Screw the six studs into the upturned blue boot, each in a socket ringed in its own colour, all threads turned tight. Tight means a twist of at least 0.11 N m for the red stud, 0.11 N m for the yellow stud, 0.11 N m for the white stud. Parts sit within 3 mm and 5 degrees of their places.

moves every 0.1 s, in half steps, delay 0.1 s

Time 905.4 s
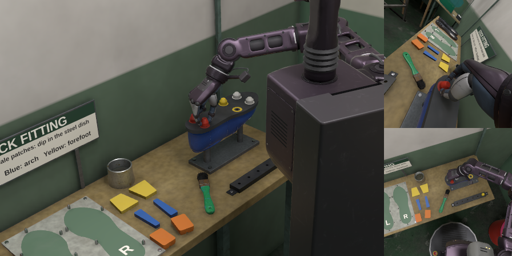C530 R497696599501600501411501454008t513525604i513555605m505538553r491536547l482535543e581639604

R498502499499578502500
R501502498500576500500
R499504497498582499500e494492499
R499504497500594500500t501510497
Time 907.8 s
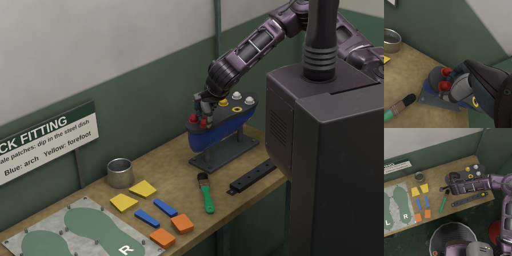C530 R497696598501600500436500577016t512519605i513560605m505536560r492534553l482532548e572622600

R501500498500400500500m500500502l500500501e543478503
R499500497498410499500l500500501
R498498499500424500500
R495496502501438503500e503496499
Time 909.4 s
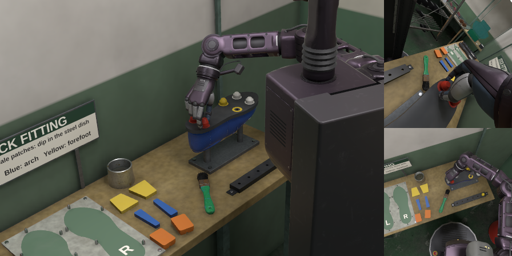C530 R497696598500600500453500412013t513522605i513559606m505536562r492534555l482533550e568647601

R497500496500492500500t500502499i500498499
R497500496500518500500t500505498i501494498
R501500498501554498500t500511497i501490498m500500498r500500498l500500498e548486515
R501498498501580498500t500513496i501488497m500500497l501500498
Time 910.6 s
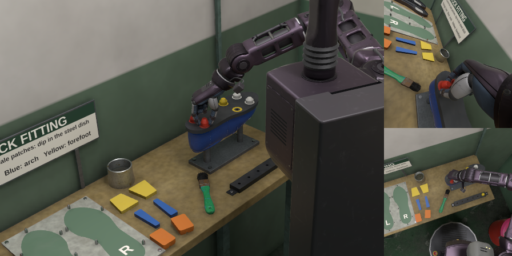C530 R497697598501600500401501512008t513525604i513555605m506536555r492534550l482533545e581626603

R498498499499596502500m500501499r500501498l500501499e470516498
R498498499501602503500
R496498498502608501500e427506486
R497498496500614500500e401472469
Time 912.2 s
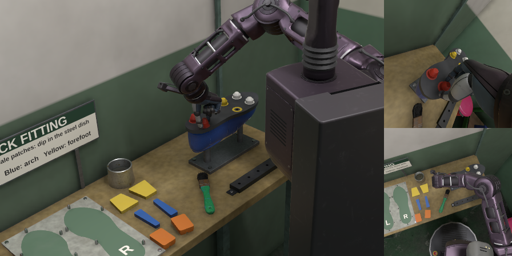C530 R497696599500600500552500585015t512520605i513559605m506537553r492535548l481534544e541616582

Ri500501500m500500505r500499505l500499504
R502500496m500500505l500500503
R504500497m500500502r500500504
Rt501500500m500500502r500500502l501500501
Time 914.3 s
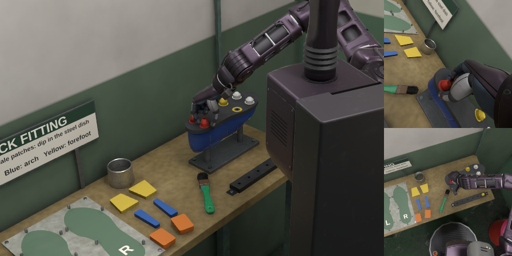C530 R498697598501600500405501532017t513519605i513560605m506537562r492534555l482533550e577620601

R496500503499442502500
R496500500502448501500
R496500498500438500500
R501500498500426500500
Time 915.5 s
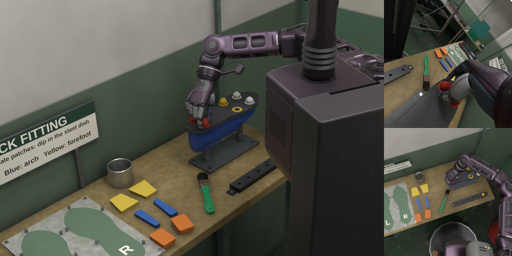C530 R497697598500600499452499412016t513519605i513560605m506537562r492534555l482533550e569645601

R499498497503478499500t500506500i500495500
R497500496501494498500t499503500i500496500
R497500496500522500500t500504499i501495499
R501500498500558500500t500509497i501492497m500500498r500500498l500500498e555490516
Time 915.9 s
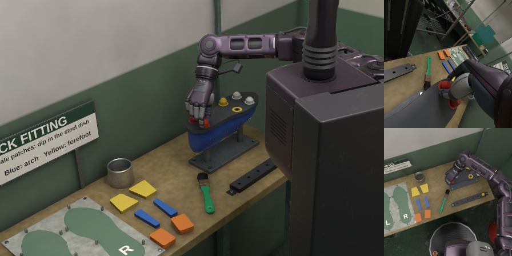C530 R497697598500600500454500411010t513523605i513555606m506537562r492534555l482533550e568647601

R500500500500582500500t500513496i501489497m500500497l501500498
R500500500500596500500t501512496i501490497r500500497
R498500499502600501500t501512497i501488497m500500497l501500498e563450513
R498500499502596501500r500500498
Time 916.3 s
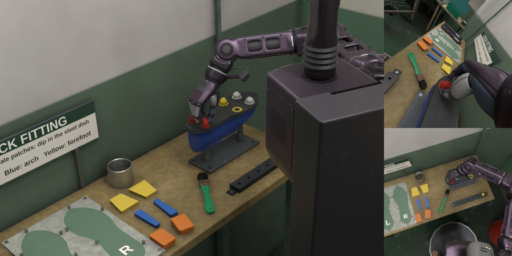C530 R498697598501600500412501453008t513525604i513555605m506537559r492534553l483533548e581642604

R498500499500586500500m500500497r500500498l500500498
R500500500500578500500
R501500498500576500500m500500497r500500498l500500498
R501500498500582500500e492496498
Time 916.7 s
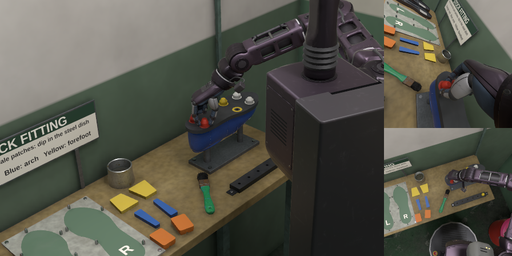C530 R497697598501600500400501501008t513525605i512555605m506537556r492534551l482533546e583631604

R500500500500594500500m500500498r499500498l500501498
R499500502499604502500
R499500502502608501500m500501498r500501498e445508493
R500500500500610500500e415468478
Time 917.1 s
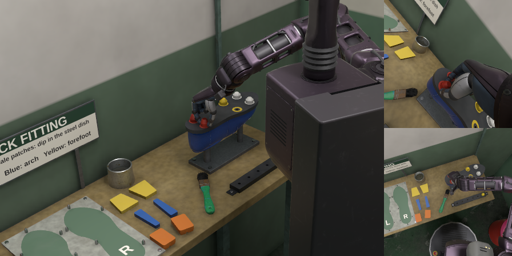C530 R497697598500600499421500561008t513525605i512555605m506537554r491534549l482534544e580632604

R499500497501614498500e390436461
R500500500501618498500e381424443
R500500500500616500500e390444439
R503500499502612501500r499501499l500501499e401456433
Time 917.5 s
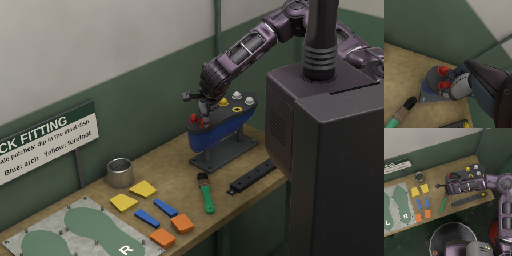C530 R497697598500600500486500599009t513525605i513554605m506538552r492534548l482534544e561623597

R503500499500600500500t500509497i501492497e414470435
R501498498500576500500t500503499i500497499r501500500l500500501e437478447
R501498498500548500500t500499500i500501500r501499501l500499501e460486463
R502498496500510500500t500497500i500503500
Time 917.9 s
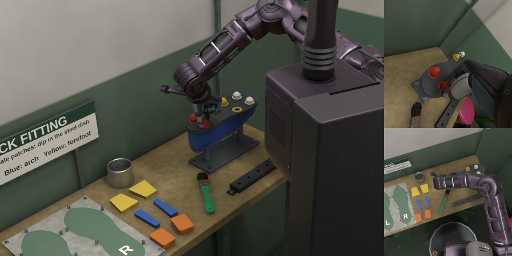C530 R497697599500600500549500587011t513523605i513555605m506538552r492535548l482534544e542615583

R502500496500478500500t500496500i500505500e513500511
R504500497500442500500t500496500i500506500m500499504r499500503l500500502e543512539
R501502498500416500500i500503500m500498506r499499503l500500503e571526560
R500500500500398500500m499499507r499500506e583524561
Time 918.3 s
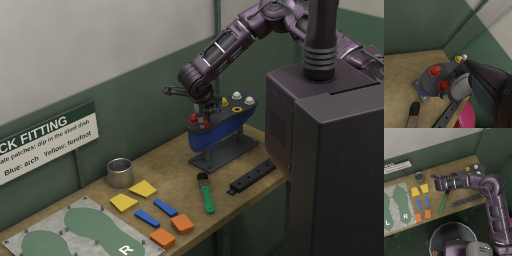C530 R497697598500600500526500596017t513519605i513560605m506537554r492534550l482534545e545616586

R500500500500390500500i500499500m499500505r500500504l501498503
R499500497500384500500m500500504l501499503e595514547
R500500496500384500500t500501500m500500502r500500502e604532547
R501500498499388502500m500500502
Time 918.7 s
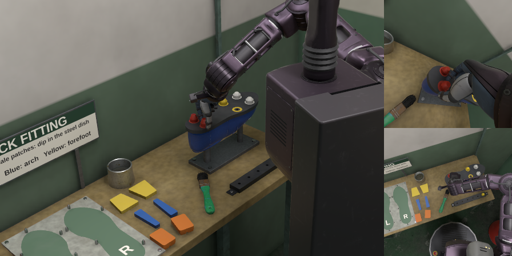C530 R497697598501600500444500583017t513518605i512560605m505536561r492534555l482532549e567621599

R500500500499392502500l500500501
R499500497498402499500e543478503
R498502495498410499500
R497500496500424500500
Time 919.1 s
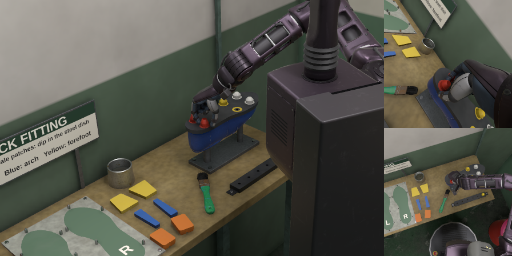C530 R498697598501600500406501535016t513519605i512560605m505536562r492534555l482532550e577621601

R497500501501438503500e497488496
R496500503502446501500
R497500501500440500500
R501500498499428497500
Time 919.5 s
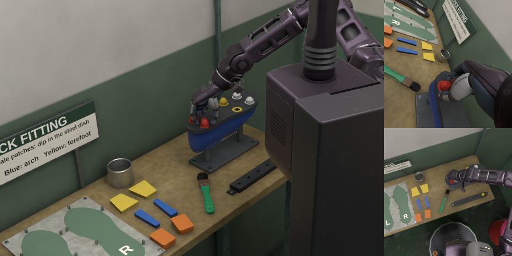C530 R497697599500600501401500487016t513519605i513560605m505536562r492534555l482532550e579624602

R502500496498416499500
R500500496500406500500e472580502
R498500495501400503500
R497500496501400503500t500504500i500497500
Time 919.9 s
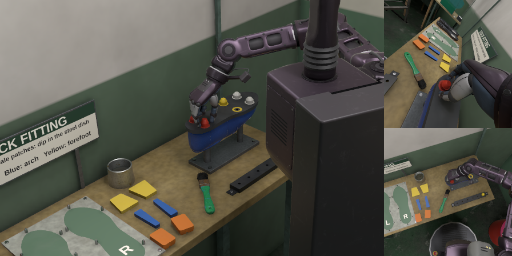C530 R498697599501600500421500438016t513519605i513560605m505536562r492534555l482532550e579638604

R497500496500420500500t500506500i500495500e428518482
R500500496501444498500
R500500496503470499500t499505500i500495500
Rt499501499e488492496
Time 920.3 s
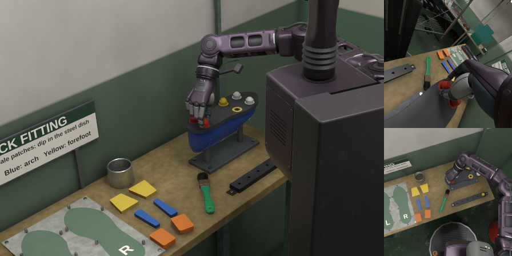C530 R497697598500600500462500408010t513523605i513556605m505536562r492534555l482532550e565643601

Rt500506498i501496499m500500499
Rt500511497i501492498m500500498r500500498l500501498
Rt501513496i502489496m500500497l501500498
Rm500500497r500500497l501500498
Rt501513497i502489497m500500497l501500498e500514500
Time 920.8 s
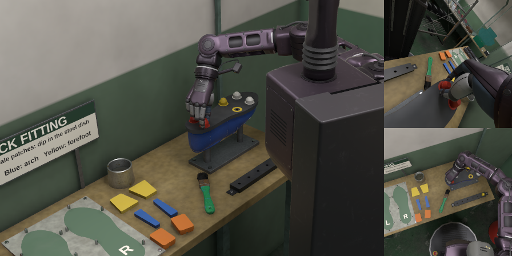C530 R497697598500600500463500407008t513525604i513554605m505536560r492534554l482533548e565642600

Ri501489497m500500497r500500498e500526500
R499498497500504500500r500500498l500500498
R501500498500518500500m500500497r500500498l500500498
R498500499500538500500
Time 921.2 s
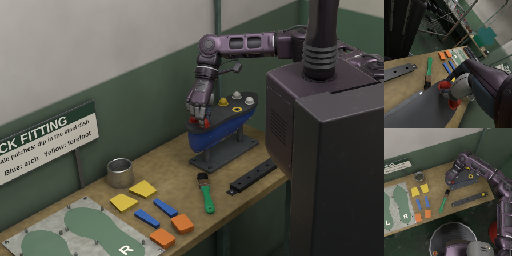C530 R497697598500600500458500409008t513525605i513554605m505536556r492533551l482533546e567646601

R498500499500566500500m500500498r500500498l500501498
R498500499500588500500
R500500500500598500500m500501498r500501498e571460515
R500500500500598500500
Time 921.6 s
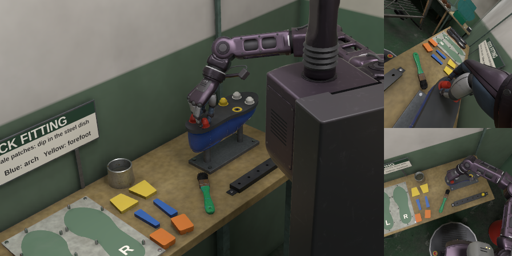C530 R497697598500600500423501437008t513525605i513555605m505536554r492533549l482534544e576644603

R498500499500590500500
R498500499500582500500
R500500500500576500500
R501502498500578500500r500501499l500501499e494466495
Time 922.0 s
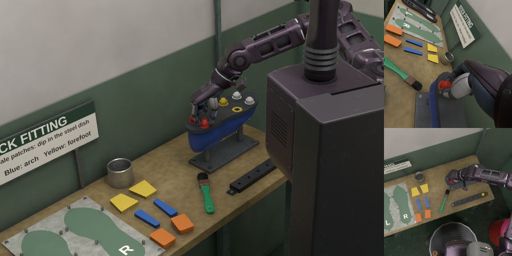C530 R498697598501600500400501498008t514526605i513555605m505537553r492534548l482534544e582627603

R499502497500586500500
R500500500499598502500
R499500502502604501500
R499500502502610501500e437518491
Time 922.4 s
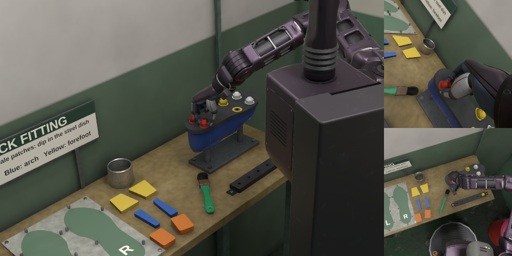C530 R498697598500600499413500550008t513526605i512555605m505537553r492535547l482535543e580628603

R498500499500612500500e412488479
R498500499500614500500e392450460
R500500500501616498500e383432442
R500500500501614498500e390444434
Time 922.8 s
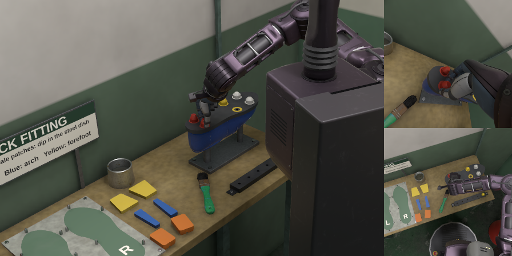C530 R497697598500600499482501598008t513525605i513555605m505537553r492535547l482535543e559623596

R500500500501610498500e401454429
R501500498502594501500t500507498i501493498r500501500e418468435
R503500499502568501500t500501500i500499500r500501500e444480450
R503500499500536500500t501498500i500502500r500499500
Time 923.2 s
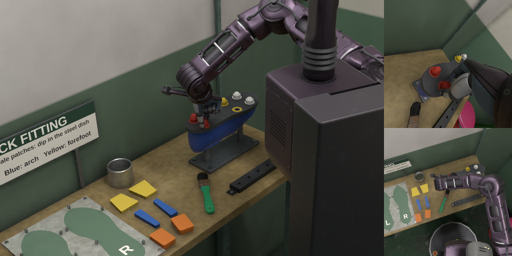C530 R497697598500600500546500589009t512524605i513555605m505537553r492536547l482535543e543616584

R503500499500500500500t501497500i500504500r500499500
R501500498500468500500t501494500i500506500m500500502r500499501l500500501e521500517
R501500498500434500500i500503500m500500505r500500503l501498502e548510542
R501500498498410499500r500499503l500499503e576528562
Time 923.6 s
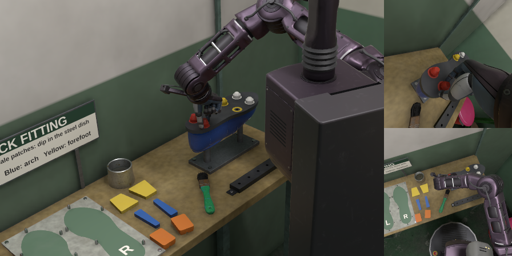C530 R497697598500600500530500595017t513519605i513560605m505537555r492535549l482534544e546616587

R501500498500394500500t499499499m500500505r500499505
R501500498500388500500m500500505l500499505
R500500496500384500500t499501500m500500502r500500503e599522549
R499500497499386502500m500500502e604536547
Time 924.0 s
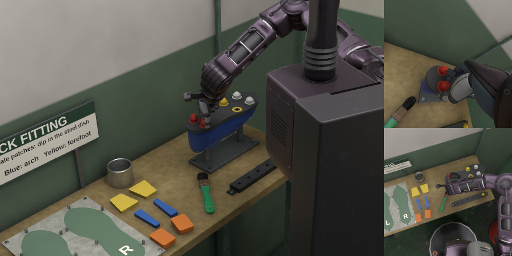C530 R497697598501600500456500590018t513518604i513560605m505537561r492534554l482533549e563619597

R500500500499388502500r500500502
R500500500500394500500
R499500497500404500500m500500501e531478500
R498502495498412499500
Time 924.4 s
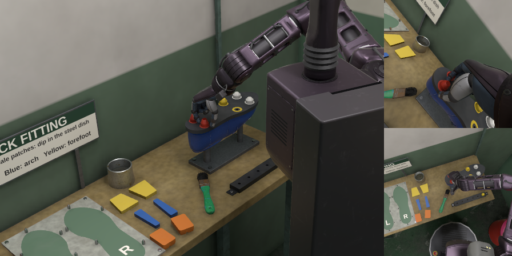C530 R498697598501600500411501545017t512519605i513560605m505537561r492534555l482532550e576622601

R499500497498428499500
R496500500499442502500e504504502
R496500500501448503500
R498500499500438500500
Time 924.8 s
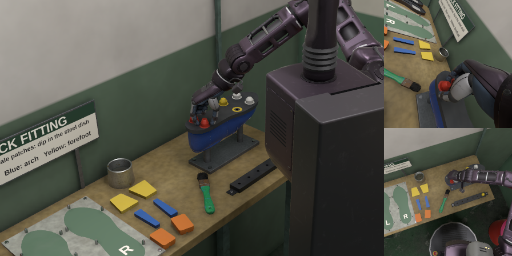C530 R497697598500600500400500494017t513519605i513560605m505537562r492534555l482532550e578620601

R503500499501424498500
R501500498500410500500
R499500497499400502500e464574500
R497500496499398502500
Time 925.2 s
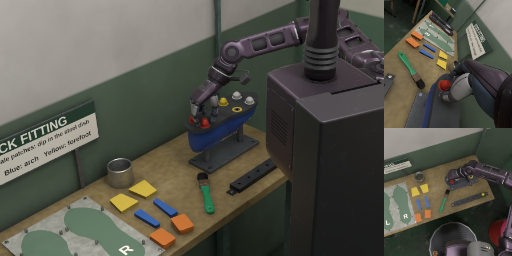C530 R498697599500600500414500448017t512519605i513560605m505537562r492534555l482532550e580636604

R498500495500406500500
R498500495502442501500
R499500497503476499500e481522493
R501500498503492499500t500506500i500495500
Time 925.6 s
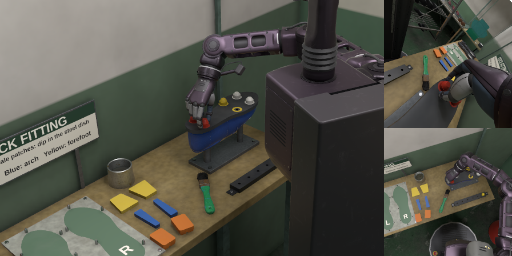C530 R497697598500600500452500412017t513519605i513560605m505537562r492534555l482532550e569645602

R501500498501484498500
R499500497500480500500t500506500i500495500
R497500496500496500500t500502499i500499499
R499500497500524500500t500505498i501495498r499500499
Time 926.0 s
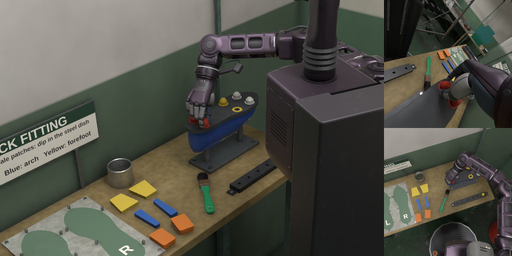C530 R497697598500600500459500409010t513523605i513556605m505537562r492534555l482532550e566646601

R501500498501560498500t500510497i501491498m500500497r500500498l500501498
R501500498500586500500t501512497i501490498r500500497l501500498
R501500498502598501500l501500498
R500500500502600501500i502489497m500500497r500500498l501500498e559450511
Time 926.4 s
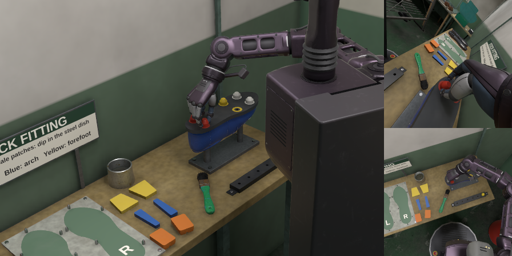C530 R497697598500600500425500434008t512525604i513555605m506537559r492534553l482533548e575645603

R498500499500592500500r500500498
R498500499499584502500i501489497m500500497r500500498l500500498
R501500498500578500500
R502500496500576500500m500500498r500500498l500500498
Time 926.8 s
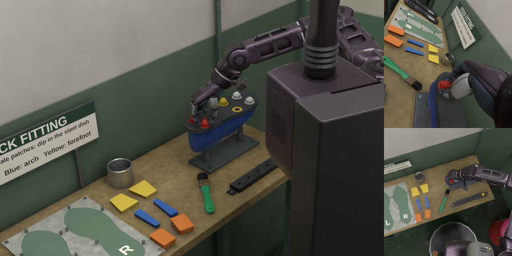C530 R497697598500600500401500490008t513525604i513555605m506537556r492533551l483533546e583634604

R499500497500584500500
R500500500500596500500t502510497m500500498r500501498l500501499
R500500500500604500500
R498500499500606500500e444512492
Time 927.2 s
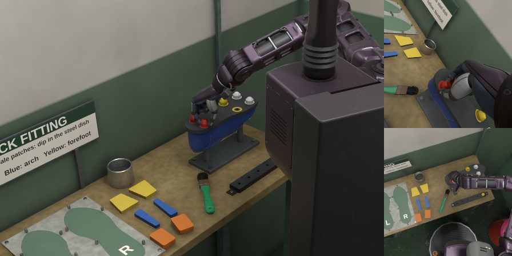C530 R497697598500600500412501547008t513525604i513555605m506537554r492534549l482533544e581631604

R499500497500612500500m500501499r499501499l500501499e413468477
R499500497501616498500e389432458
R500500500501618498500e381426443
R500500500503616499500e391446437
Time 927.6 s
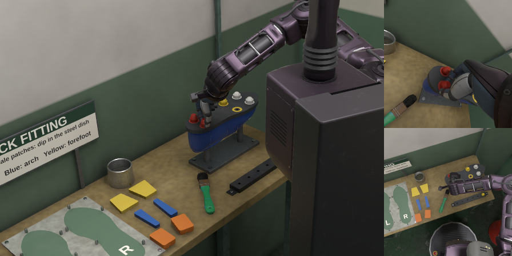C530 R497697598500600499469501595009t513525604i513555605m506538553r491535548l482535543e566626599

R501500498502610501500e401458433
R501498498500598500500t500508498i501493498r500501499e417468434
R501498498500574500500t500502500i500498500r500501500e437478447
R499498497500546500500t500499500i500502500r500499500e461490465
